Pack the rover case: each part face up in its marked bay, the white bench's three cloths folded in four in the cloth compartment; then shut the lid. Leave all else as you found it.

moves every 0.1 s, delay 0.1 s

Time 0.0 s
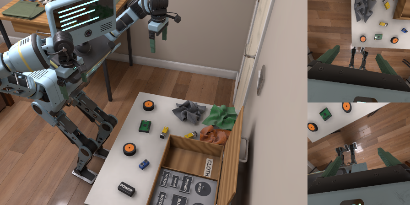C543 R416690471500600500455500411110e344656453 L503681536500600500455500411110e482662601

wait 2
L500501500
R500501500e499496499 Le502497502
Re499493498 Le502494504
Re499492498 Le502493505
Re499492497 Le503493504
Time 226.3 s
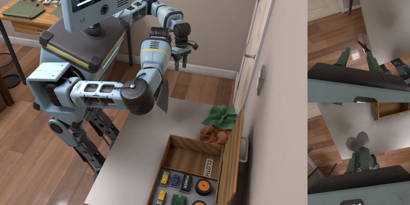C543 R503699498500600500472500404012e484659424 L532740567498596473425480436051e489679645

L495501486486511499500
L494501486486510499500
L494501486486510500500
L494501487486511500500
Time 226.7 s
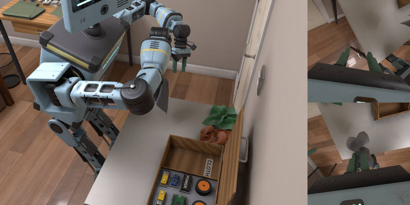C543 R503699498500600500472500404012e484659424 L530740561492588453417468455051e487679646

L494500487485511500500
L494500487485510500500
L494500487486510499500
L494500486486509498505
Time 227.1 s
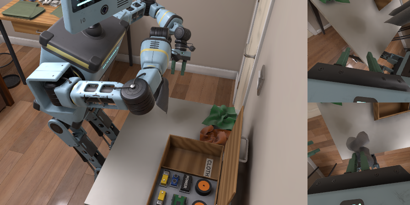C543 R503699498500600500472500404012e484659424 L527740555484576437411461477051e486681646

L494500485485508497500
L493501485484507496500
L494500486484505494500
L494500486484504494500
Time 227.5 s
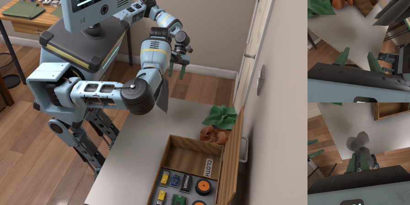C543 R503699498500600500472500404012e484659424 L524740549480560422407463495056e486684646

L494500486484504494500
L494500485484505494500
L493500485484505493500
L493500486484504493500
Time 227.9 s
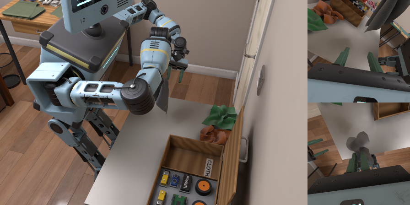C543 R503699498500600500472500404012e484659424 L521740542479541411404473510056e487687645

L494500487484504494500e505511495
L494500486484504494500e506514493
L494499487486504494500e501522494
R500500500 L494500489487504495500e496528495
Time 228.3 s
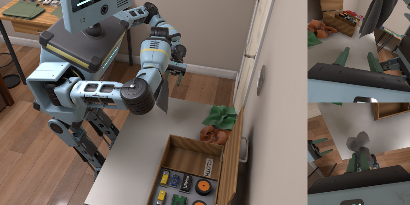C543 R503699498500600500472500404012e484659424 L518740536476521405403485521056e489695643

L494500490487503495500e494530494
L494499489486503495500e494530492
L495500491488503495500e495527491
L496500494491503496500e497519493
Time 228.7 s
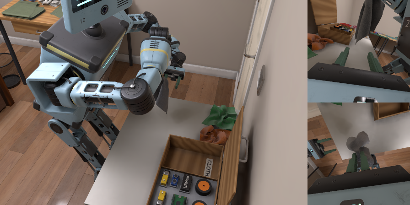C543 R503699498500600500472500404012e484659424 L516740532473506404404495527056e487705640

L498500496495501498500e498511496
Le498507498
L499500500499501500500
L499500500
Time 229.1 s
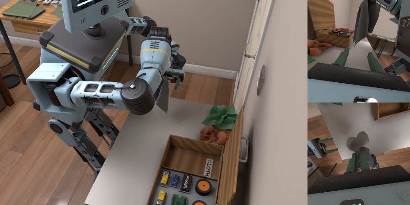C543 R503699498500600500472500404012e484659424 L515740531471500404404500529056e485711638

L500500500500500500500
hold
L500500500
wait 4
R500498500 L500499498499500501500
R500495500 L500498496496500501500e497510496
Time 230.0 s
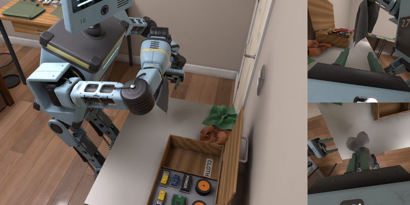C543 R503699498500600500472500404012e484659424 L515740530471499404404500529056e486711638

R500491500 L501497494493500502500e494518492
R500488500500501500500 L501496492490500503500e494522489
R500487500 L500495490489500503500e493525486
R500487500e496485501 L500495490488500504500e492528484
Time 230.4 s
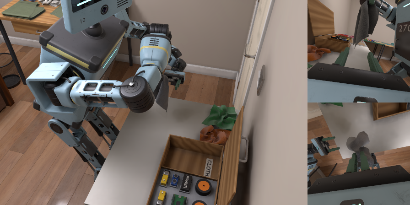C543 R503694498500600500471500404012e484656425 L515738527471485405404500529056e483721633

R500485500e494479500 L501494490488500504500e491528482
R500485500e495484501 L501494490488500504500e491527481
R500486500 L501495491488499503500e491524480
R500488500 L501496491489499503500e492522481
